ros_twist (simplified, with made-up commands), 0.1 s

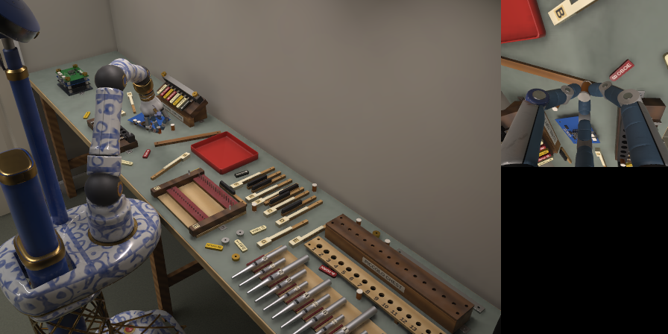R 447 394 116, 19 2 -98, -79 60 -14, 12, tips 0 -14 146, 13 7 146, -12 7 146. Base. Camera -312 -1283 1153, 48 67 -57, 80 -60 -2

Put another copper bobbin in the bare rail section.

twist: {linear: {x: -0.128, y: 0.201, z: -0.007}, angular: {x: 0.00, y: 0.03, z: 0.14}}
gripper: {position: 0.000}
thumb: {thumb_x: 0.000, thumb_y: 0.000, thumb_z: 0.000}
index: {index_x: 0.000, index_y: 0.000, index_z: 0.000}
middle: {middle_x: 0.000, middle_y: 0.000, middle_z: 0.000}
cmd_vel: {linear: {x: 0.000, y: 0.000}, angular: {z: 0.00}}
